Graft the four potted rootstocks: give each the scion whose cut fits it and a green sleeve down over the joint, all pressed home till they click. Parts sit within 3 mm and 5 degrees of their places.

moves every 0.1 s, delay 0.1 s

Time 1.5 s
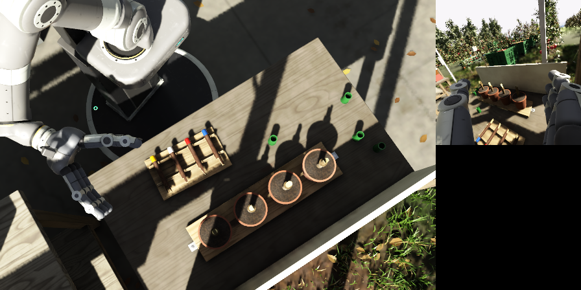C579 R438769282589507455455530416152t500408676i530590678m500590678r470590678e416681348

hold
B495500500
B482500500
B467500500
B458500500
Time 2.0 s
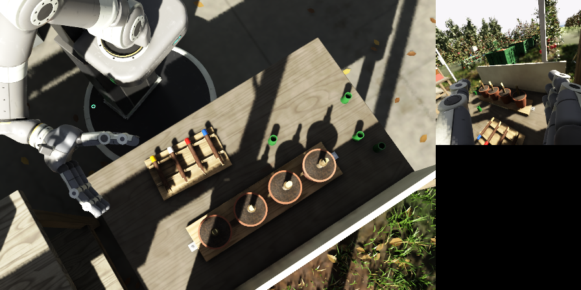C579 R434769285589507455455530416152t500408676i530590678m500590678r470590678e414681350

B459500500
B470500500
B486500500
hold
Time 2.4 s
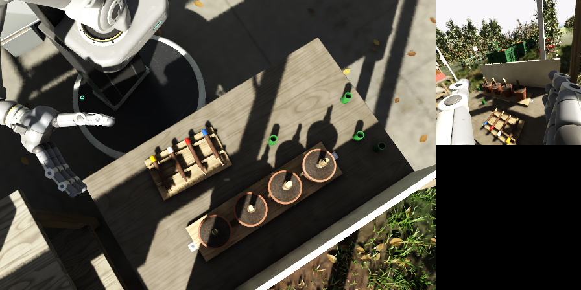C579 R421769295589507455455530416152t500408676i530590678m500590678r470590678e401681361

hold
hold
hold
hold
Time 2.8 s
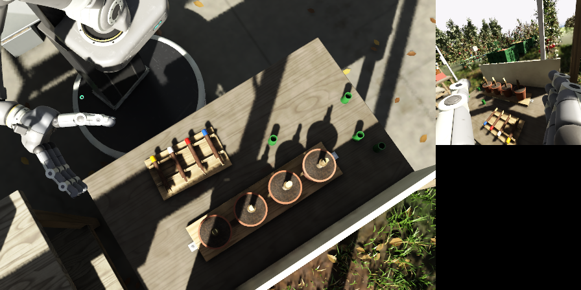C579 R422769295589507455455530416152t500408676i530590678m500590678r470590678e400681361

hold
R500501500
R500507500e500507500
R500515500e500515501
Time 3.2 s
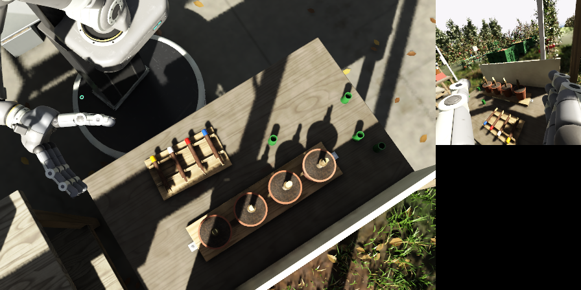C579 R422769295589507455455530416152t500408676i530590678m500590678r470590678e400681361

R500521500e500521499
R500525500e498523496
R500524500e498522497
R500522500e499521499
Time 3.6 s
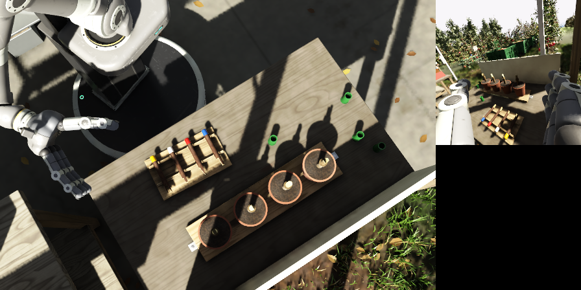C579 R422778295589507455455530416152t500408676i530590678m500590678r470590678e399689360

R500521501e500520500
R500520500e501520501
R500520500e501520501
R500518500e501520502
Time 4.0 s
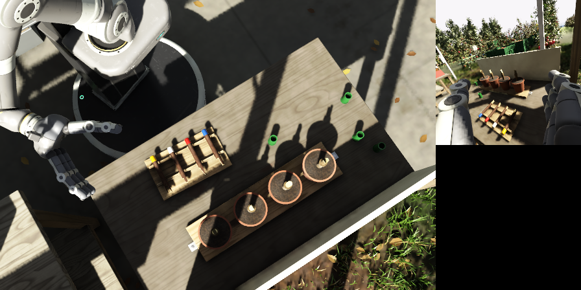C579 R422789295589507455455530416152t500408676i530590678m500590678r470590678e399698359

R500514500e503518506
R500507500e503510506
hold
hold
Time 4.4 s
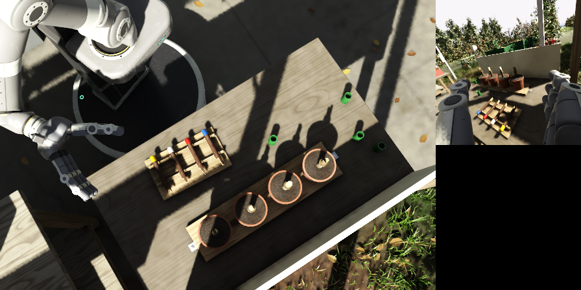C579 R422794295589507455455530416152t500408676i530590678m500590678r470590678e400706361

hold
hold
hold
Ri500504498r500504498
Ri500515493r500515493
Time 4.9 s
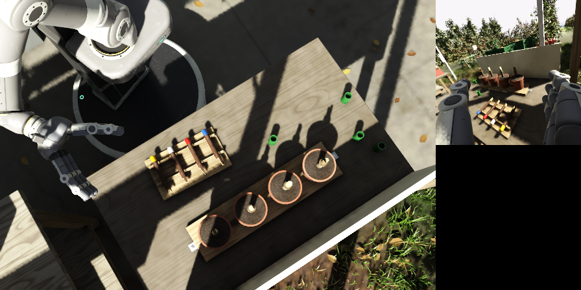C579 R422794295589507455455530416152t500408676i530590678m500590678r470590678e400706361

Ri500524487r500524487
Ri500527483r500527483
Ri500521485r500521485
hold
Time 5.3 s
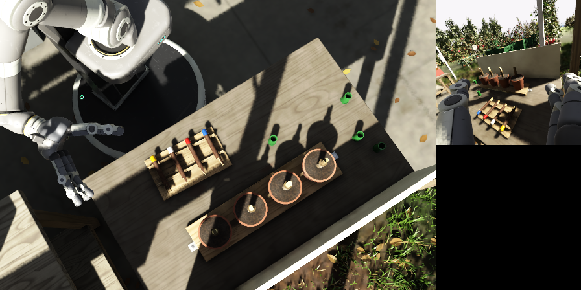C579 R422794295589507455455530416152t500407676i530612667m500590678r470612667e400706361

hold
hold
R500494500t500503500m500498500
R500489500t500511500m500489500
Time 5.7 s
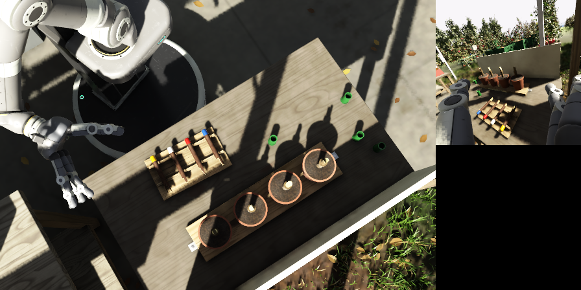C579 R422794295589507455455530416152t500407676i530624657m500590678r470624657e400706361

R500492501t500512500m500488500
Rt500510499m500489499
Rt500508499m500490499
Rt500507500m500489500
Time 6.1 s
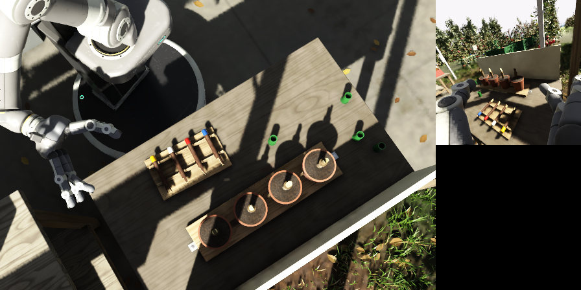C579 R421791295589507455455530416135t500419676i530624657m500577678r470624657e401704364

Rt500507500m500488500
Rt500507500m500488500
Rt500507500m500488500
R501500500499499501500t500508500m500488500
